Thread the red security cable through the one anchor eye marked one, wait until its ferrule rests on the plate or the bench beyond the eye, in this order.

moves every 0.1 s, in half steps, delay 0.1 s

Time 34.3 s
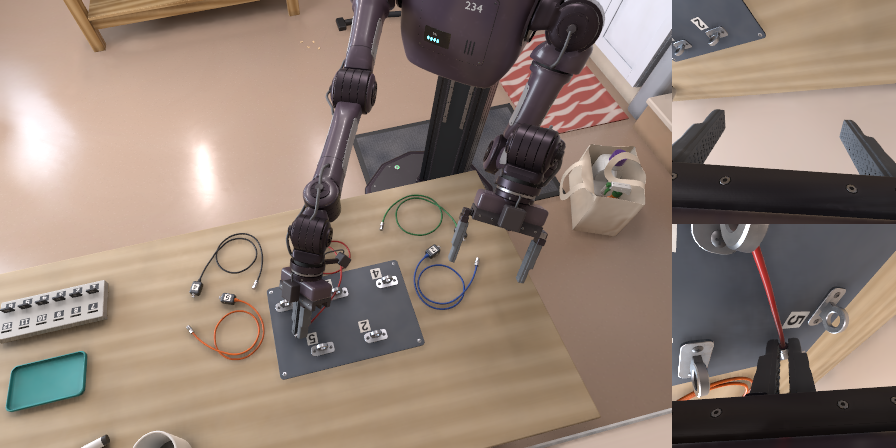C558 R472724320483571432565456438008e505675445 L559680333471571436595512470110e594710422

R462496502482514491500
R460496505485512492500
R461496507487510494500
R465494510489508496500
R481496509493504497500
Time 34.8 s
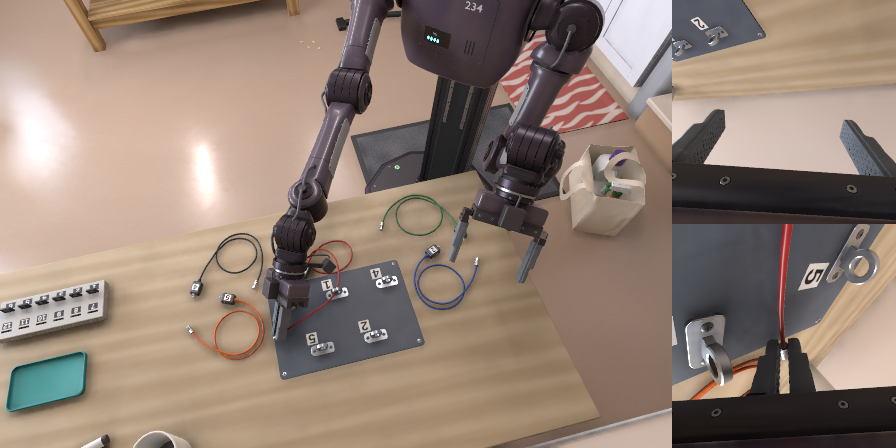C558 R461724319480562424554443438008e502676446 L559680333471571436595512470110e594710422

R495498507
hold
hold
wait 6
R485492509501502508500
R470490513504504513500
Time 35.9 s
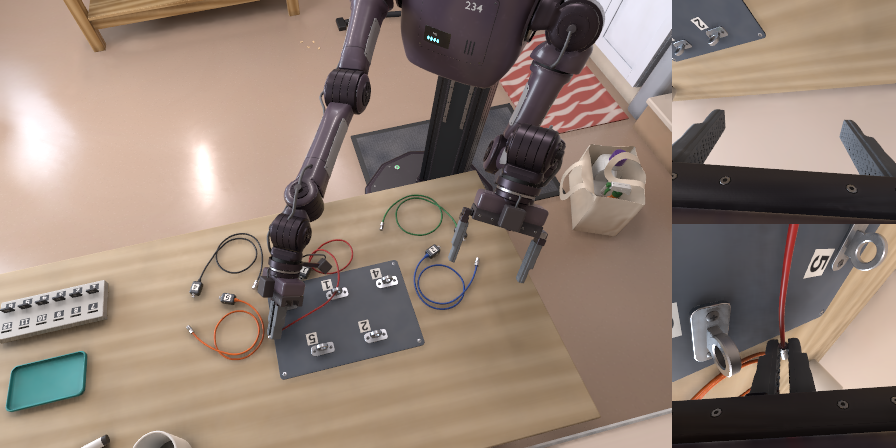C558 R459724319480561424553441439008e501677447 L559680333471571436595512470110e594710422

R464490516503506518500
R468494517501506518500
R482496513
R495496507499502504500
hold
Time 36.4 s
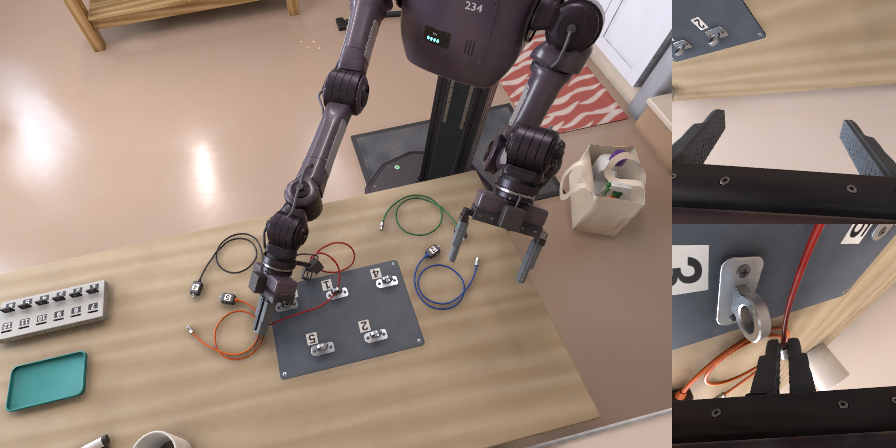C558 R452722322469560426558450435008e500678448 L559680333471571436595512470110e594710422

hold
R509484505504496499500
R519472505508492497500
R529474505510490496500
R536484506514490498500
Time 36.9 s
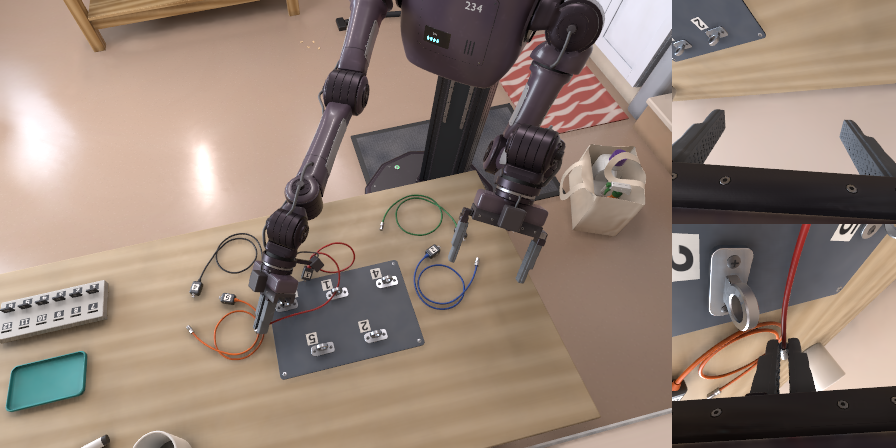C558 R453719322470561427559452435008e500678448 L559680333471571436595512470110e594710422

R539492506516490501500
R540498508517490503500
R537508512519490507500
R533512515520490511500
R531514515518492513500
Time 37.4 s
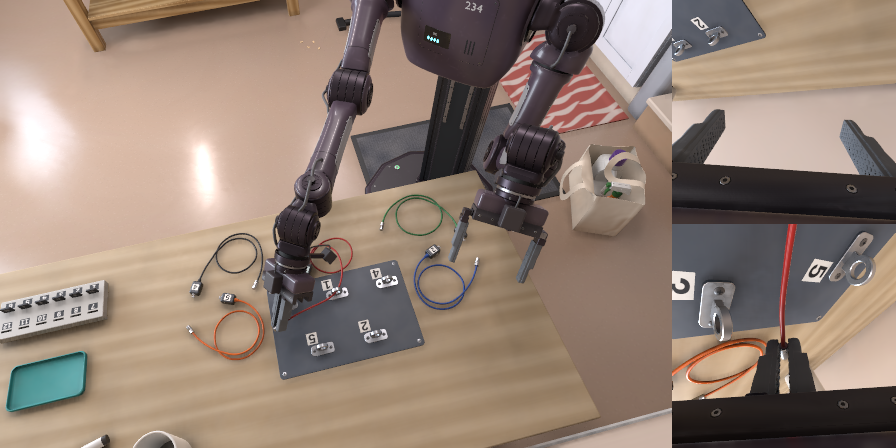C558 R463719322476572435566463435008e503676446 L559680333471571436595512470110e594710422

R527518516518492513500
R523522516518492513500
R517520515514494512500
R510512512509498507500
hold
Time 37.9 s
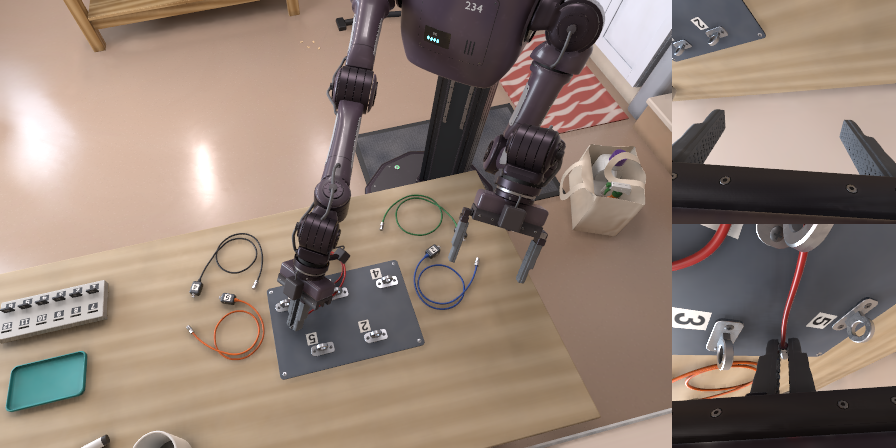C558 R470725325471578445574482435008e505674444 L559680333471571436595512470110e594710422

hold
R501498508
hold
hold
hold
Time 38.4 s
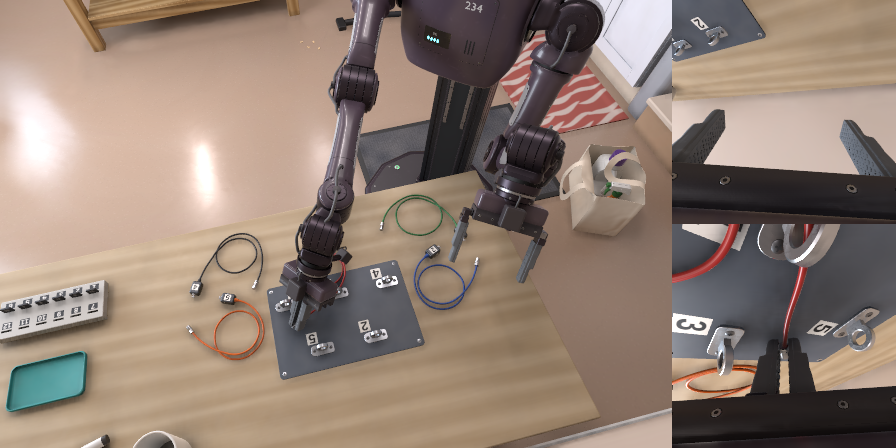C558 R471725325470579447574484435008e506672443 L559680333471571436595512470110e594710422

R499496508
hold
hold
hold
hold
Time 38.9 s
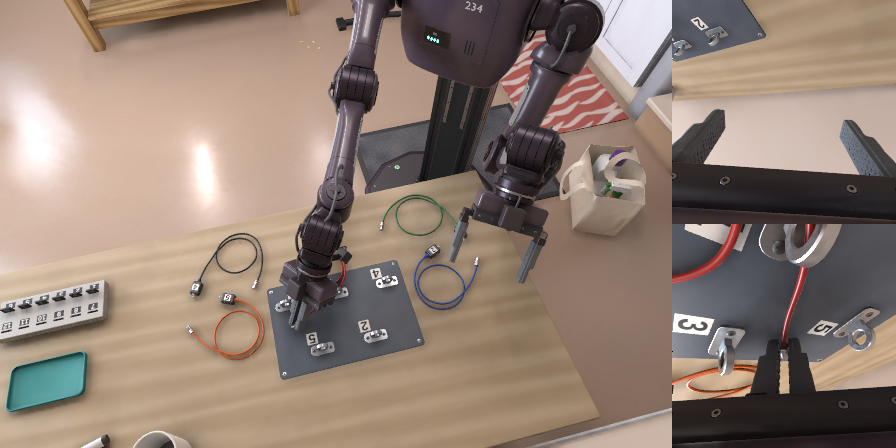C558 R471725325470579447574484435008e505673444 L559680333471571436595512470110e594710422

R501496506498500500512
hold
hold
hold
R501488508500496500524
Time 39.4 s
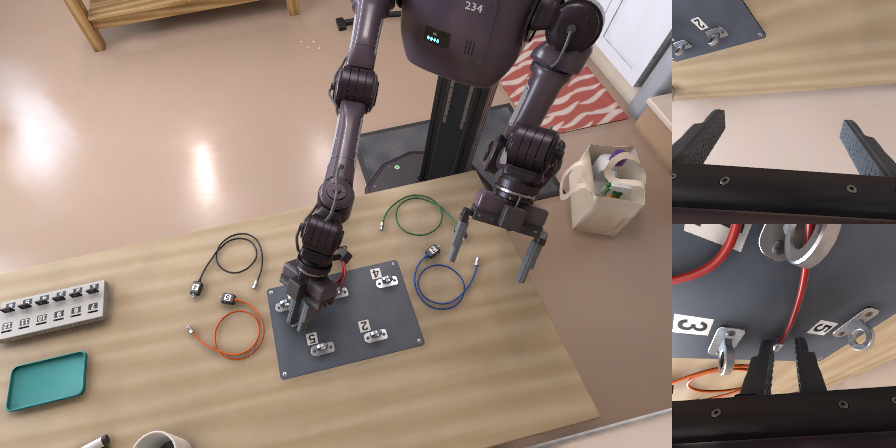C558 R471725325470579446574484435020e506674444 L559680333471571436595512470110e594710422

R502462510500490502500e484514511
R502442514500484500500
R503430518500478500500
R506432523502474502500
R507438529503474506500
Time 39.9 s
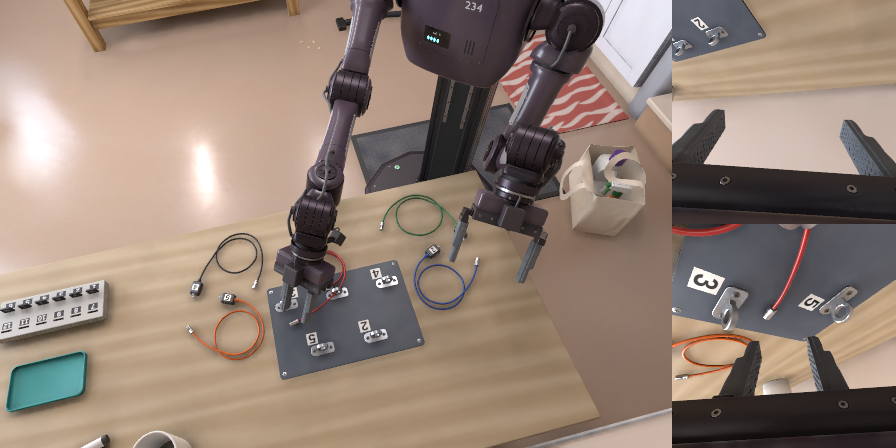C558 R471712328477579443583485446044e502680448 L559680333471571436595512470110e594710422

R508446533503472508500
R508452535505472507500
R507462529505476507500
R505480515
R501496506500496500500
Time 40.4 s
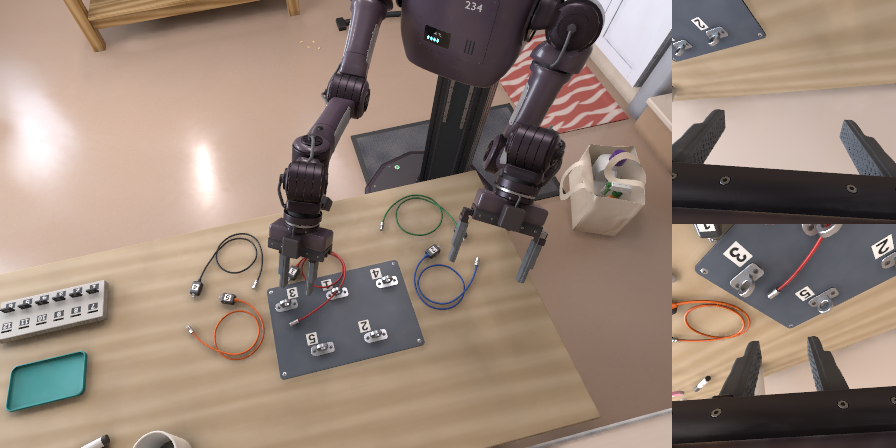C558 R473700335485580441594492466044e501685451 L559680333471571436595512470110e594710422

hold
hold
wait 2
R500498500
hold
hold
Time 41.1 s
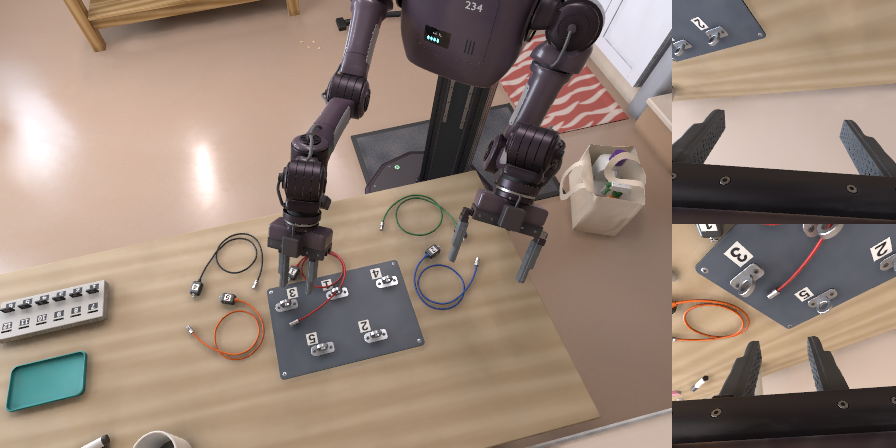C558 R473700335486580441594492467044e501685451 L559680333471571436595512470110e594710422

hold
hold
hold
hold
hold
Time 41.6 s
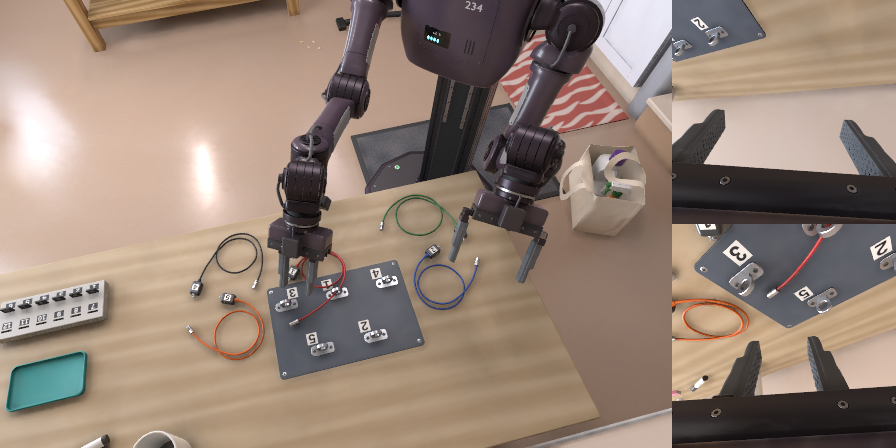C558 R473700335486580441594492467044e501685451 L559680333471571436595512470110e594710422

hold
hold
hold
hold
hold
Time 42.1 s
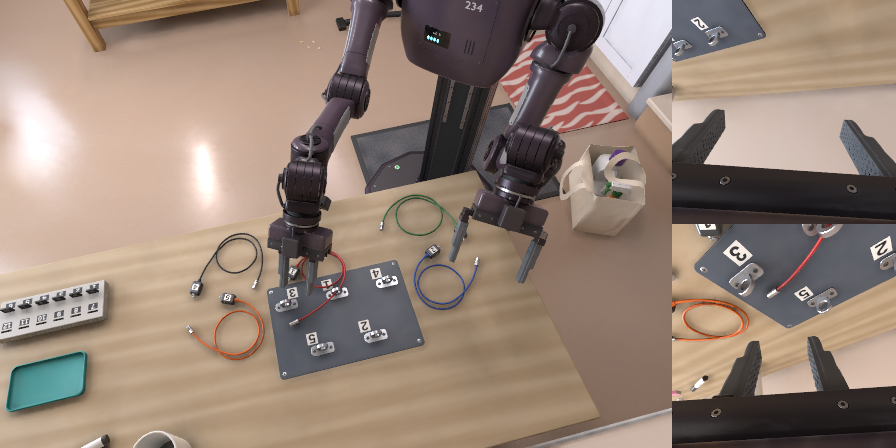C558 R473700335486580441594492467044e501685451 L559680333471571436595512470110e594710422

hold
hold
hold
hold
hold
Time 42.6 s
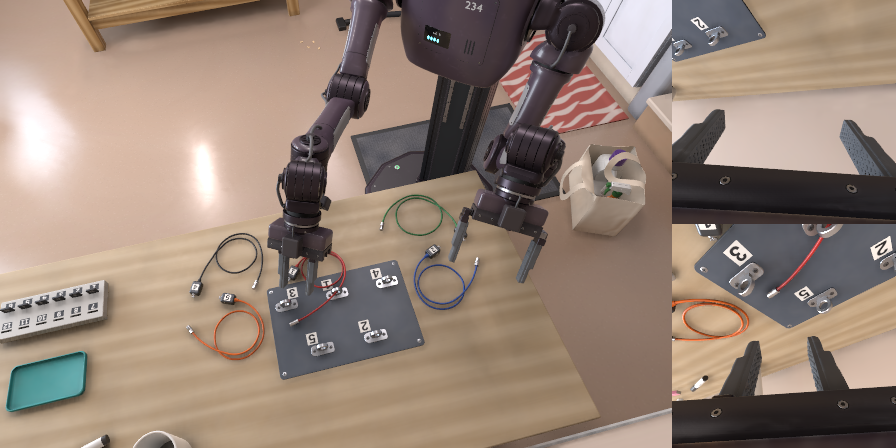C558 R473700335486580441594492467044e501685451 L559680333471571436595512470110e594710422

done
